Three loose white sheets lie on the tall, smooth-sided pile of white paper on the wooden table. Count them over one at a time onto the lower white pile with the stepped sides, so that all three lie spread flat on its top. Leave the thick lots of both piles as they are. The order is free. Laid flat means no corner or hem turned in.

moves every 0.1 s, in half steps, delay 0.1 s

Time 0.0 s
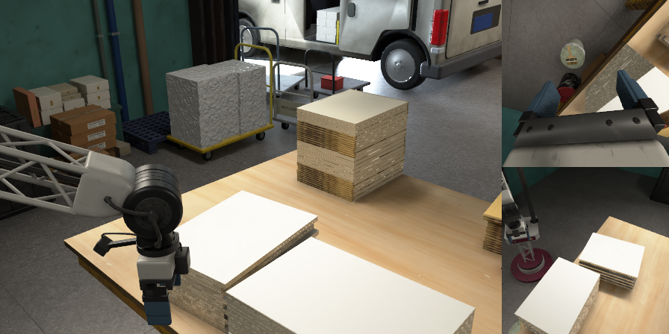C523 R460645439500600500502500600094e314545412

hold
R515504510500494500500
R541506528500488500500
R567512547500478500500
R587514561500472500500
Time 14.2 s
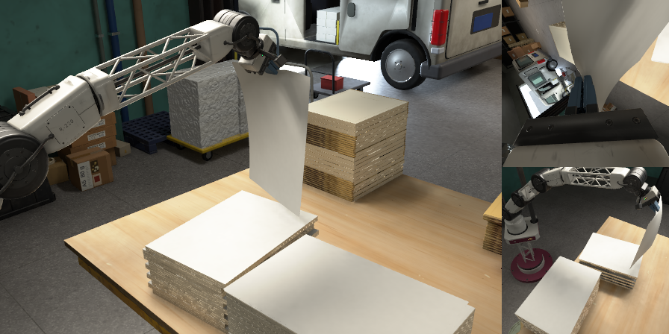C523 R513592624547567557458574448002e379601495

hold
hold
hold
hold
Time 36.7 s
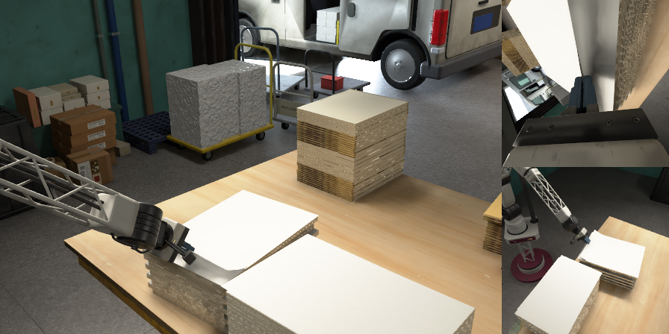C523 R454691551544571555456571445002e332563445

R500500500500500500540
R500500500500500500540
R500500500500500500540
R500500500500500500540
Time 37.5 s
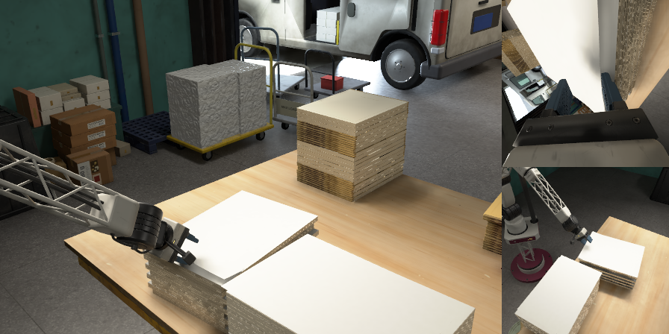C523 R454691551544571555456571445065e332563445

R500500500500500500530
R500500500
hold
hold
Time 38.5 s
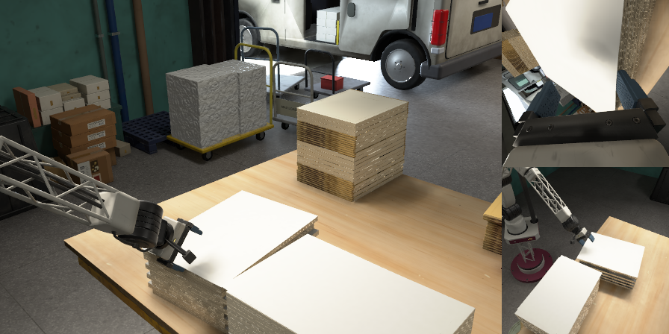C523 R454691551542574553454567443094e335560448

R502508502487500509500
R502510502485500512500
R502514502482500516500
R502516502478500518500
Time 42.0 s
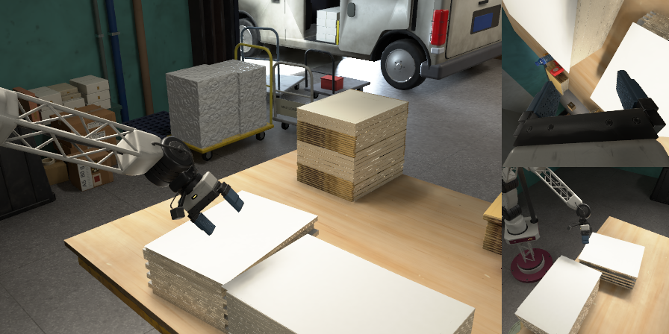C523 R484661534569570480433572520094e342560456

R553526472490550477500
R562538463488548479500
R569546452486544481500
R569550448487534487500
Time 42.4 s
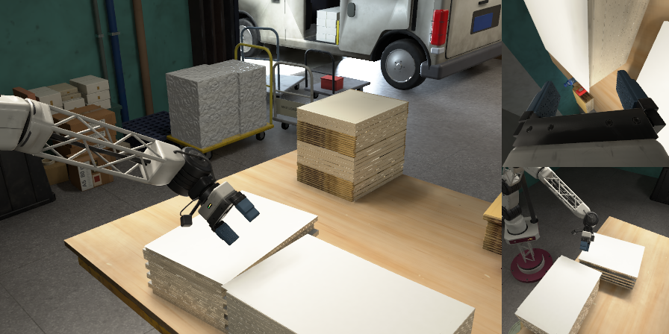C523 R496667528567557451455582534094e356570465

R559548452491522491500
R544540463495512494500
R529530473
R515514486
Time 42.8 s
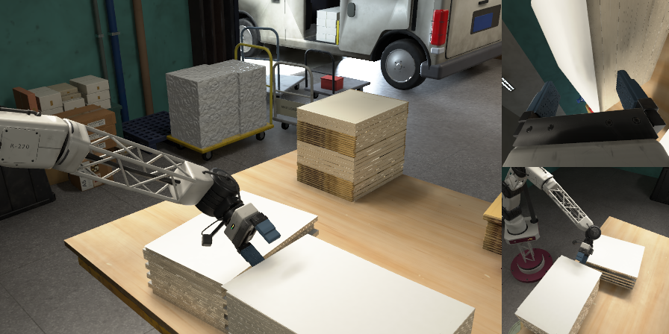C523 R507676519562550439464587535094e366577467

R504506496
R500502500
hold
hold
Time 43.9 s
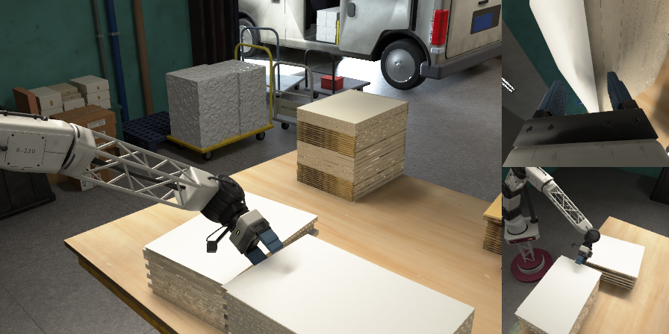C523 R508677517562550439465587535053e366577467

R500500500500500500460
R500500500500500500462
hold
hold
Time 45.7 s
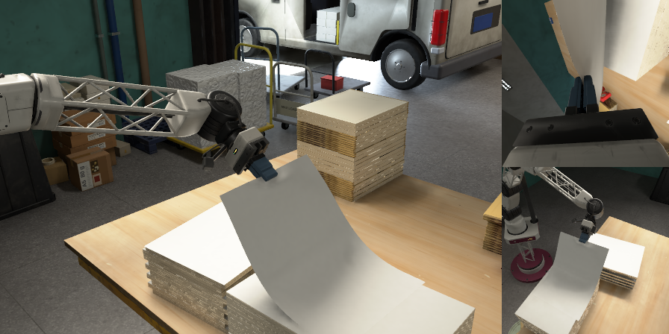C523 R508623525561558446456581538002e354566460

R504394558502484504500
R504412578502476504500
R506424594502468504500
R505446604502462504500
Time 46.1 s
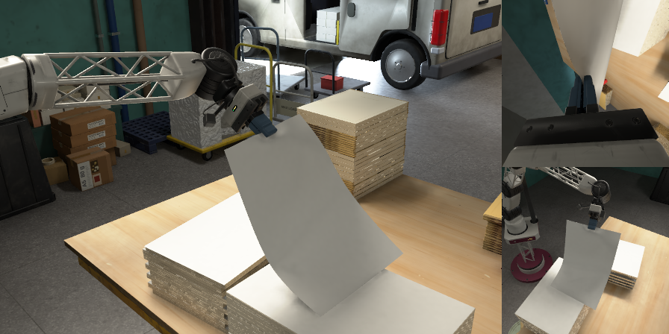C523 R509603540567561458448579532002e354567464

R505460604502458502500
R504472600502454502500
R506480598500452502500
R506484594500454502500
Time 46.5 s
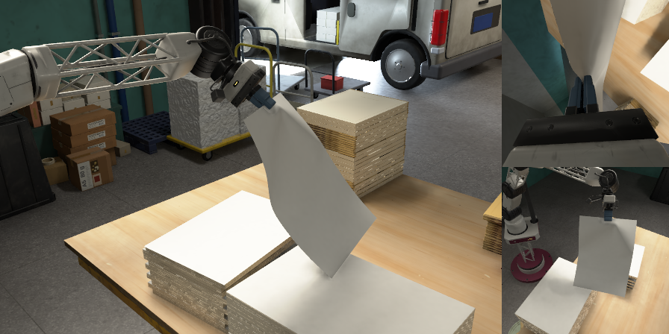C523 R510596561575563481439578515002e354569469

R506486592502454502500
R506492592502454502500
R503492590500454502500
R503494590500454502500
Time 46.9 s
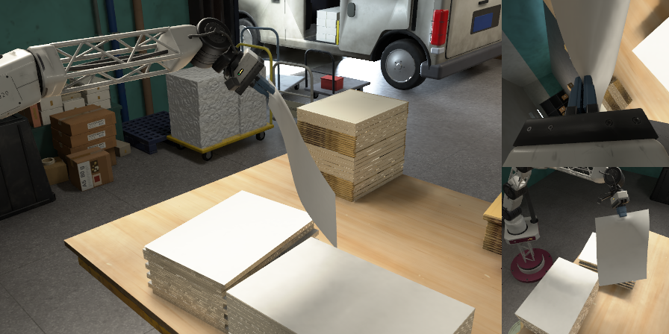C523 R511594580576564506436577495002e357573473

R505494588500452502500
R505496588500452502500
R505498588500454502500
R505500584500456502500
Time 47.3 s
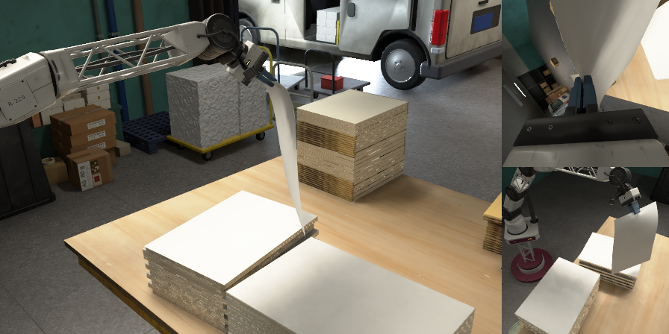C523 R512592599569566530440576473002e362579480

R506500578500458502500
R505500570500462502500
R505502564500466502500
R504502556500470502500
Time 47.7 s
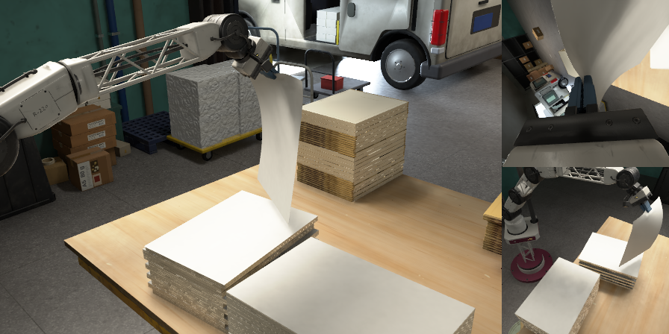C523 R513592614558567547448575458002e370589487

R505502548500472500500
R504500540500478500500
R504502534500482500500
R501502526500486500500
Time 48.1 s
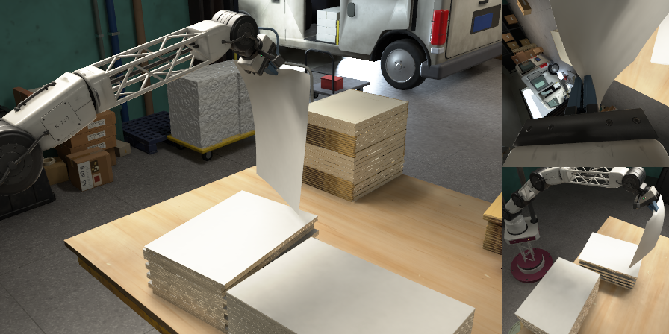C523 R513592623549567555456574449002e377599493

R502502518502490500500
R501500510
R500502504500498500500
hold
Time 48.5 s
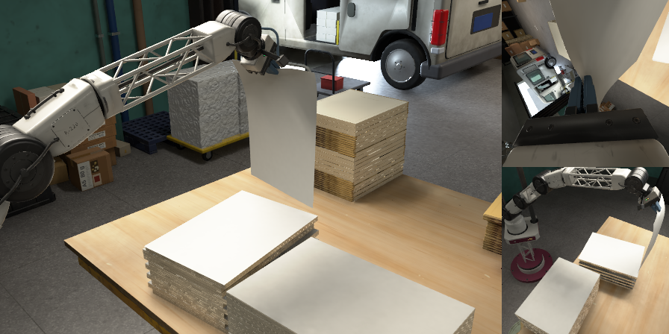C523 R513592625547567558458575448002e379602495

hold
hold
R490522485
R477544470
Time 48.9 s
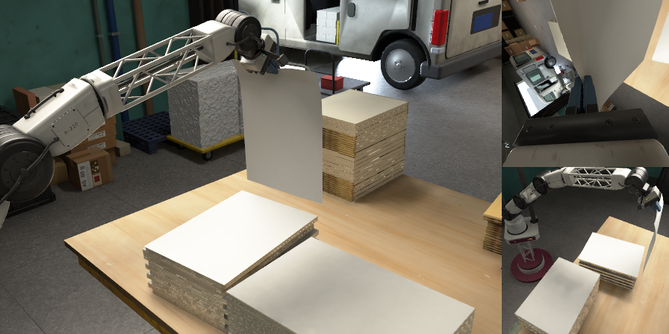C523 R513594624547567558458574448002e378599493

R463550452
R454552443498500502500
R445548431
R440550426
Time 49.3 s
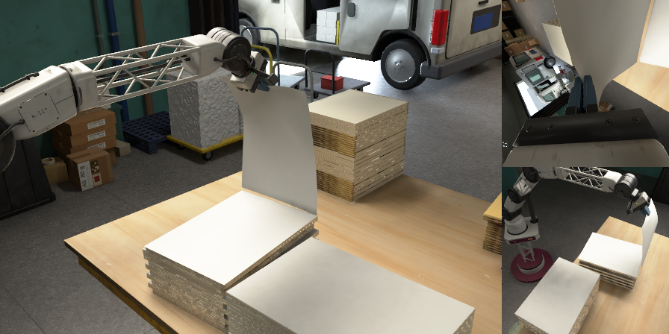C523 R504604613547567558458574448002e364580480

R438554424
R440564426496500502500
R442570430
R447574433e453452451
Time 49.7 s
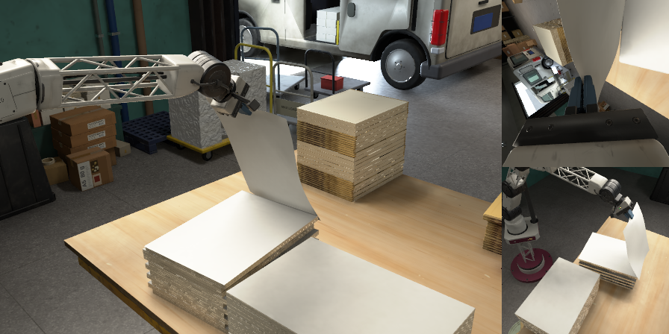C523 R491617598546568557458574447002e351567467

R449578435498498502500
R449580435
R449580435498500502500
R451584439
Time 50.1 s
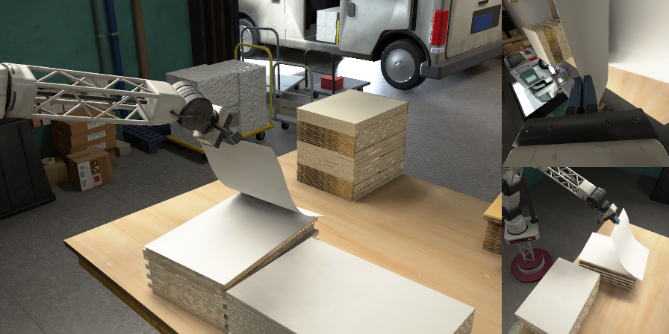C523 R480634584545568557457573447002e342559458

R454584441
R454586441496500502500
R454588443
R456590446
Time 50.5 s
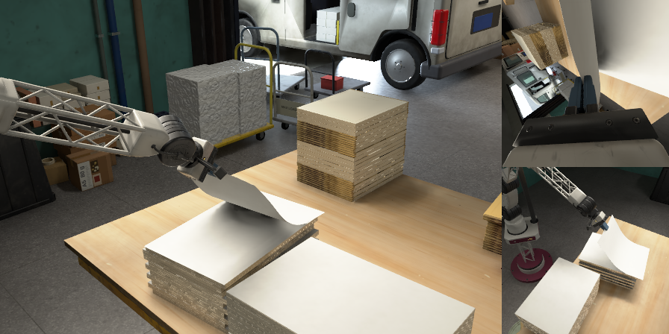C523 R471652572545569556456572446002e337556452

R458592448
R458594448
R461596450498500502500
R463594452e501504494
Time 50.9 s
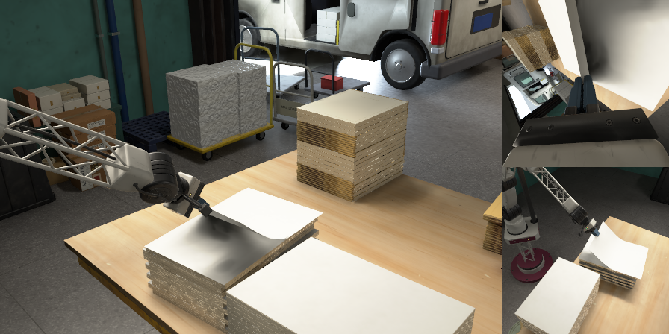C523 R462671561545570556456571446002e335556449

R465588455
R470578463498500500500
R477562470
R482546478
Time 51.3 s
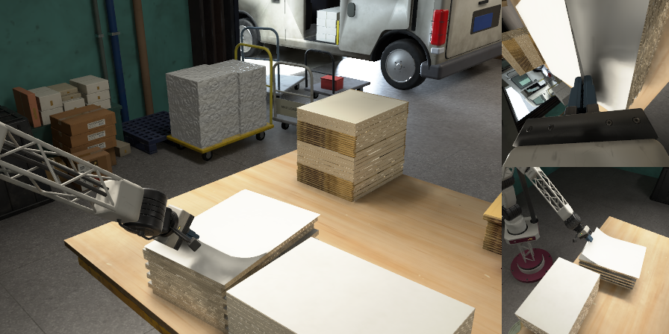C523 R456687553544571555456571445002e335559448

R488528485e491520491
hold
hold
hold
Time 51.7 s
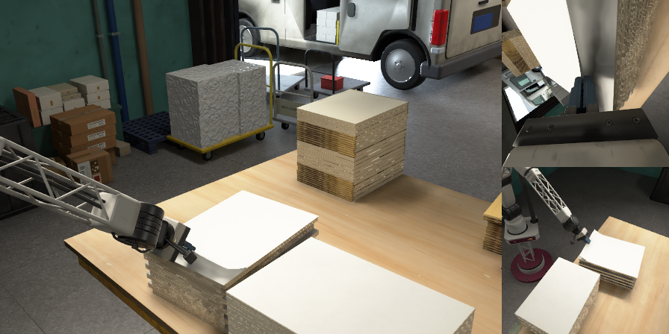C523 R454691551544571555456571445002e334562447

hold
R500500500500500500540
R500500500500500500540
R500500500500500500540
R500500500500500500540
R500500500500500500540
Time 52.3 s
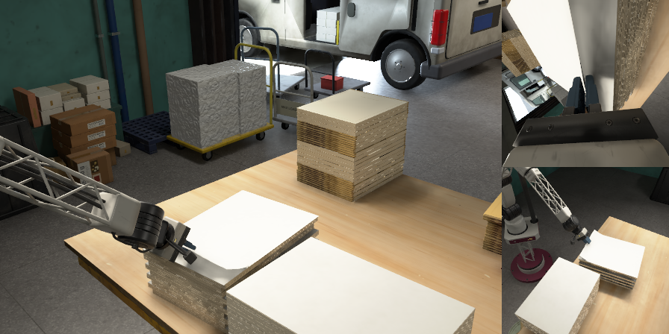C523 R454691551544571555456571445021e334562447

R500500500500500500540
R500500500500500500540
R500500500500500500537
hold
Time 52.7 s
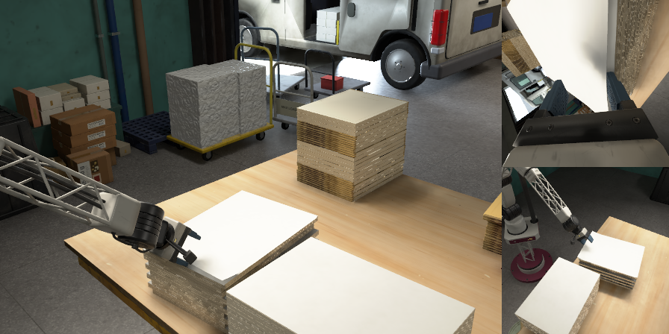C523 R454691551544571555456571445079e334562447

hold
hold
hold
R500502500494498505500
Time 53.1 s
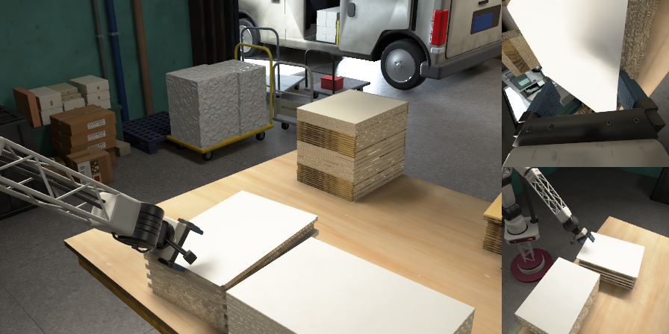C523 R454691551544571555456571445094e334562447

R498506500491498509500
R498510500487500509500
R500510500487500509500
R500512500485500512500
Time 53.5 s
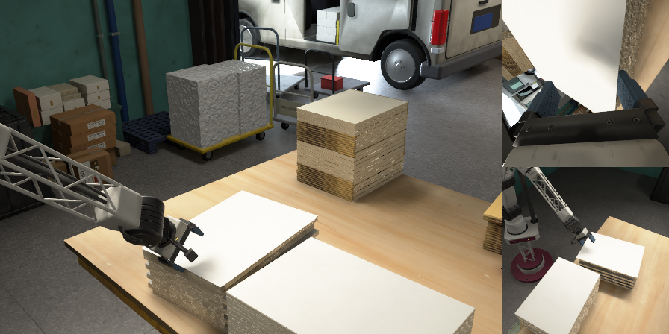C523 R454692551539577550452563439094e338557450

R500514500482500516500
R500514500478500518500
R502516500474500521500
R504518502470500523500
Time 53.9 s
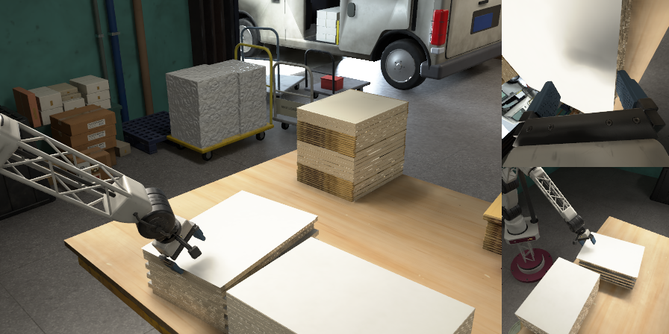C523 R454695551529588537445547431094e341558454

R504518504468500523500
R507516507468500523500
R509510511478500516500
R509506513489500509500
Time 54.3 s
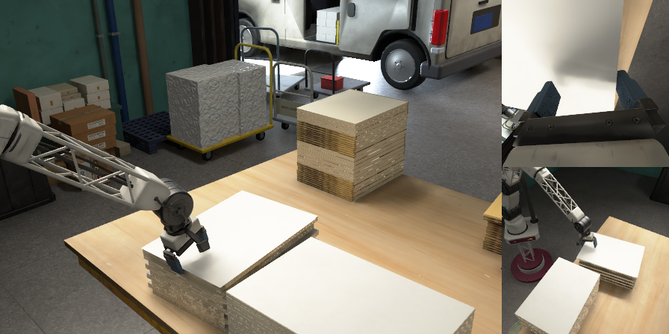C523 R455699552514597518439523424094e348563461

R507502511
R507500511
R507502507
R505502506
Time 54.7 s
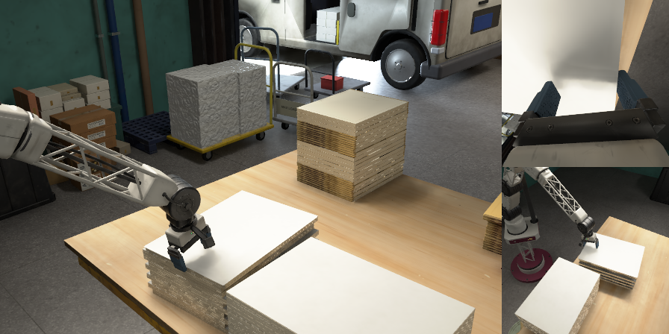C523 R457699555513598516439521424094e350565463

hold
hold
hold
R486478483
R472454465
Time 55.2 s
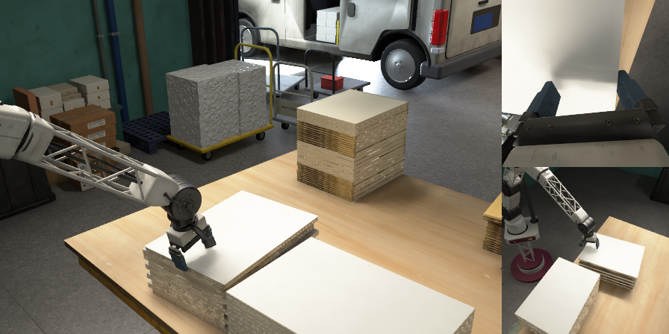C523 R456698554513598516439521423094e349564462

R461426450
R456412444
R456400446
R461400450
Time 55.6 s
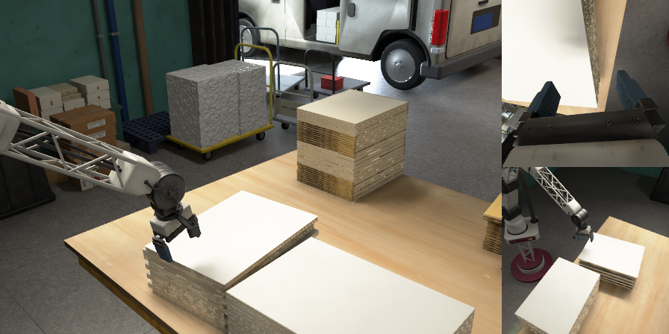C523 R447680543513598517439521424094e335554449

R467412455
R474424465
R479444474
R486460483
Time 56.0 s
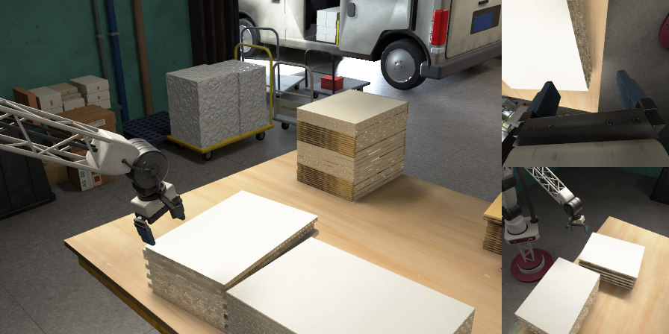C523 R442664535513598517439521424094e324548439

R493480491
hold
hold
hold
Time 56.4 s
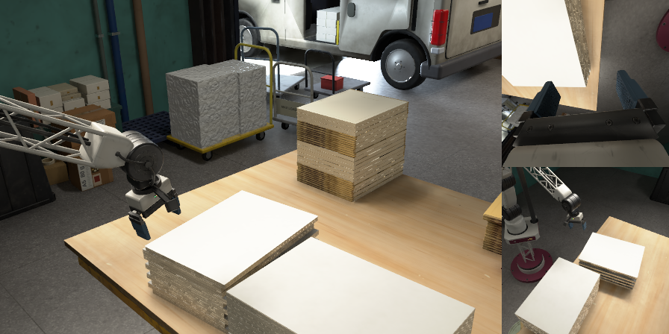C523 R441662534513598517439521424094e322548438

hold
hold
hold
hold
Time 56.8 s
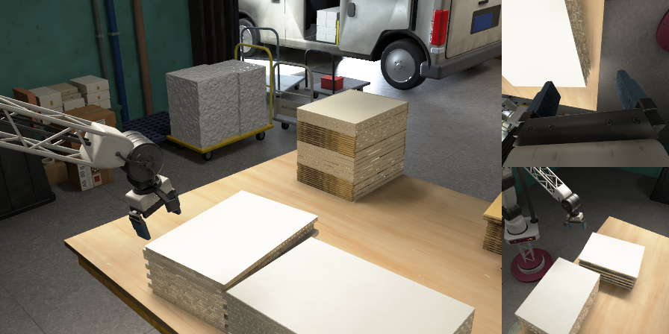C523 R441662534513598517439521424094e323548438

hold
hold
hold
hold
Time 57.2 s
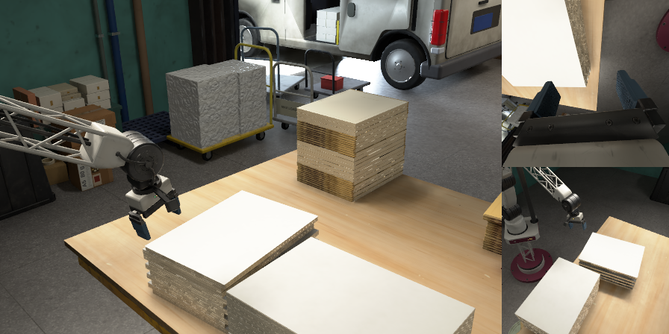C523 R441662534513598517439521424094e323548438

done
